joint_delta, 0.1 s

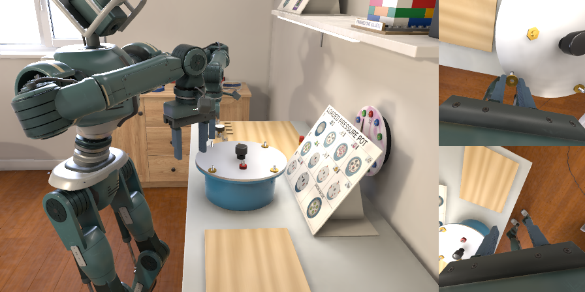R joints 103 46 -85 102 -77 102 88, 444 -202 294, 0 0 -100, -51 -86 0, 58. L joints 97 55 -96 131 -87 88 99, 335 188 181, -1 0 -100, 40 -92 -1, 25. Torso joints 466. Base. Camera 787 -902 635, -33 86 -39, 93 37 1

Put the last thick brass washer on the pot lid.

L480502489503471484502475 B500500500
